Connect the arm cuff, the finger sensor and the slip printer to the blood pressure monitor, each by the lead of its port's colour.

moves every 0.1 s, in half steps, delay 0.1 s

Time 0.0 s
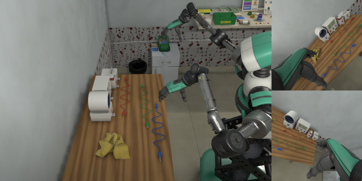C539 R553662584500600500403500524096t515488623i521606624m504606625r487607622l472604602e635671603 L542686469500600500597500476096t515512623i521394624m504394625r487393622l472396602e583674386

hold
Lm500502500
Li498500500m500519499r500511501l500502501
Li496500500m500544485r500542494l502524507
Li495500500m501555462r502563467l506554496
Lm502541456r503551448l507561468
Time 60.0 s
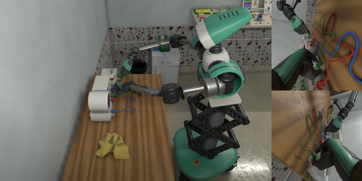C539 R464756625435576499501499400012t515528624i515566625m506544572r490541564l478540558e573703660 L456757565435576504497503400011t515472624i515434626m506458573r490460566l479460558e541691484

Rm500500502r500500502l501500501 Lm500499501
L502498501m500499501l500501501
Rm500499501r500499501
Rm500499501l500499501
hold
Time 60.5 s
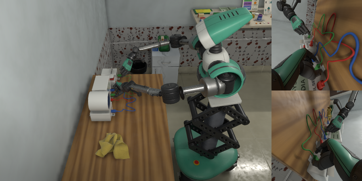C539 R464756625435576499501499400012t515528624i515566625m506543574r490540566l479539560e573703660 L456756565435576504497503400012t515472624i515434626m507457574r490460566l479461559e541691484

hold
Rt500505500i501495500 Lt499496501i500506500
hold
Rt500505500i501494500 Lt500496500i501506500
R502500501t499504500i500495500 Lt500494500i501507500
Rt499504500i500495500 Lt500494500i500501500
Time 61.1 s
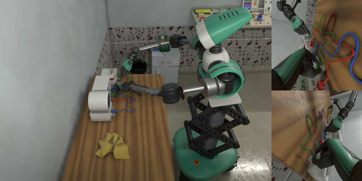C539 R464756625435576499501499400004t515533625i516561626m506543574r490540566l478539560e573703660 L456756565435576504497503400004t515467625i516441626m507457574r490460566l479461559e541691484

Rt500503499i500496499 Lt500495500i500500499
Rt502510496i502490496m500500497r500501498l501501498 Lt501495498i501507498
Rt501512496i502488495r500500497 Lt501490496i502515496m500500497r500499498l500499498
R497498501m500500497r500500497l501500497 L496496500t501488495i502516495r500500497l501500497
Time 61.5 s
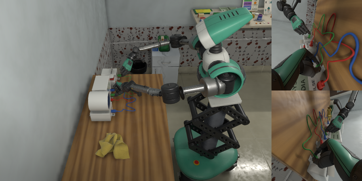C539 R464757625435576499501499400000t516537623i516555624m506543573r490540565l479539559e574703660 L456756565435576504497503400000t516463624i516443625m506457574r490460566l479461559e541691484

R495496501t500509497i502491497m500500497r500500497l501500497 L494494499t500491497m500500497r500500497l501499497
R492494502t500510496i502490496m500500497r500500497 L489496496500500500500t499496499i501506498m500500497r500500497l501499498
R487496502t500513495i502487495m500500497r500500497l500500498 L485498494t499495498i501507497m500500497r500500497l500500498
R482500503501500503500t500515494i502484493m500500497r500500497l500500498 L481500493500500500500t499493498i501508497m500500497r500499498l500500498
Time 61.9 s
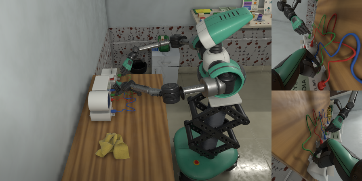C539 R464756625436577499501499400000t517539623i517555624m507544569r490540561l479539555e573703659 L456756565436577504496503400000t517462624i516446625m507456569r490460562l479460556e541692484

R479500504501500503500t501517493i503482492m500500497l500500498e486496492 L476502493t499492497i501510496
R475500506t501520491i504479490m500500497r500501497l500501498 L473504491t499491497i502511496r500499499
R473502507t500522490i503477488m500500497l500501498 L471504490t499490497i502512496
Ri502476488 L471504490t499489496i502513495
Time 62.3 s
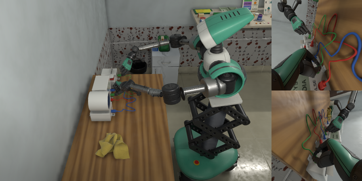C539 R463756625435576498502500400000t518540623i517555624m507544565r490541558l479540552e571703658 L455755566437577505495503400000t518461623i517446625m507456568r490459560l479460554e541694485

Rm500501498r500501499l500501499 Lt499488496i502514495
Rl500501499 Lt499487495i502515494r500499499
Lt500486495i503517493m500499499l500499499
Rt500522490r499501499 Lt500484494i503518492
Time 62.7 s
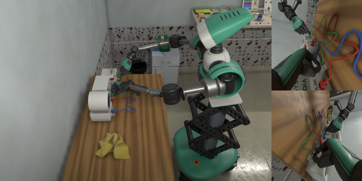C539 R463755625435576498502499400000t518540622i517556625m507545563r490541557l478541551e571703658 L454755565436577505495503400000t518461623i517446625m507456567r490458560l479460554e541694486

Rt500519492i503479490r499501500 L482506492t499487495i502515493
R484502504t499506497i501492496m500501503r500499502l500499501 L486508492t496498499i498505497m500501503r500500502l501501502
R486502503t497490501i498507500m500497506r500499507l501498506 L487506495t496510501i498491500m500500506r500502504l500501504
R491504504t496485502i498513501m500500508r500499505l500498505 L489504496t497515501i498486500m500500506r500502504
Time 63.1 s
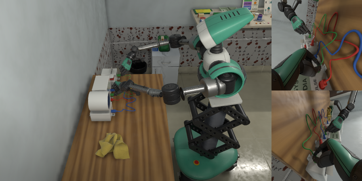C539 R462755625435576498502500400000t519540622i518556624m507545565r490541558l478541552e571703658 L454755565436577505496503400000t518461623i517445625m507456568r490458560l479460555e541694486

R492502502t496482503i497515502m500501505l500499503 L493502496t496517501i497484500m500500505r500502503l500500503
R496500500i497516502m500501504r500500502l500500502 L496500500i497483501r500500502
R499500497t499497500i497511501 L501500503t499503500i497486501r500500502
R508498498t500501500i499500500r500500502 L507500504t500499500i499499500l500500501
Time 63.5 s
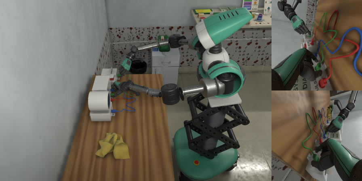C539 R461756625435576499501500400021t515523625i514573626m507544573r490541563l478539557e571703659 L453756565436577504497503400020t514477624i514427625m507456574r490460565l479460558e541693485

R513492498i501496500m499500502r500500502l501500502 L511490502i500504500
R514488499r500500502 L513486501i501505500r500499501l500501501
R519478500m500500501 L521474501
R529462498500502500500 L530462501499500502500e500434481
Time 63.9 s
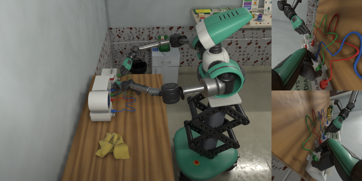C539 R464754625435576499501500400017t515524625i515570626m506544574r490541565l479539559e574701661 L456753566436577504496503400017t515475624i515430625m507456574r490460566l478461559e541689483

R540446498501504503500 L541446501497498505500e503400483
R555436498500504504500 L554438499495498504500e508396482
R566438499500504504500 L568438499496498502500e514420469
R571444498 L574446497e517450456
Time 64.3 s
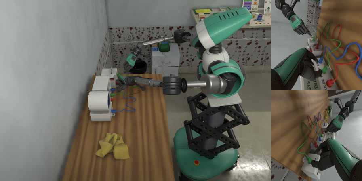C539 R474742625433574501498500400017t515524625i515569626m507544574r490541566l479539559e585695669 L466742565433574502497500400017t515475624i515430625m507456574r490460566l478461560e542671478

R574450497 L577450499e518470450
R576452497 L577452499e519482448
R561462499 L563460500e515486463
R533480499 L534478502e510490480
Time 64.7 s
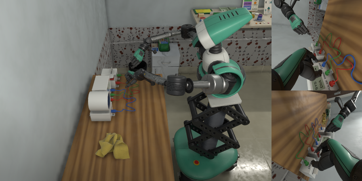C539 R489733625432574502498500400017t515524625i515569626m507544574r490541566l479539559e599688674 L481732565433574502498500400017t515475624i515431625m507456574r490460566l478461560e545666469

Le503496495
R497502501
R497500501
hold
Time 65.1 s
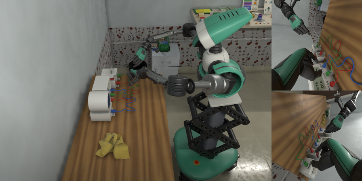C539 R490732625433574501498500400017t515524625i515569626m507544574r490541566l479539559e600687674 L482732565433574501498500400017t515475624i515431625m507456574r490460566l478461560e546666468

hold
hold
hold
hold
hold
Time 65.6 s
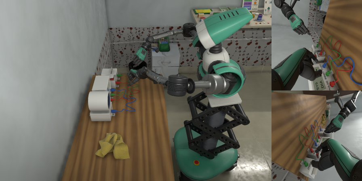C539 R490732625433574501498500400017t515524625i515569626m507544574r490541566l479539559e599687674 L482732565433574501498500400017t515475624i515431625m507456574r490460566l478461560e546666468

hold
hold
hold
hold
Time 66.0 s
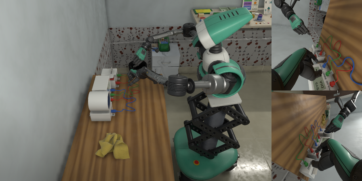C539 R490732625433574501498500400017t515524625i515569626m507544574r490541566l479539559e599687674 L482731565433574501498500400017t515475624i515431625m507456574r490460566l478461560e546666468

hold
hold
hold
hold
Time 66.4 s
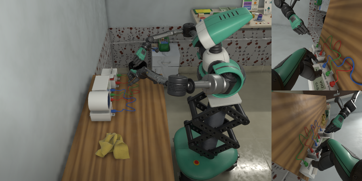C539 R490732625433574501498500400017t515524625i515569626m507544574r490541566l479539559e599687674 L482732565433574501498500400017t515475624i515431625m507456574r490460566l478461560e546666468

done
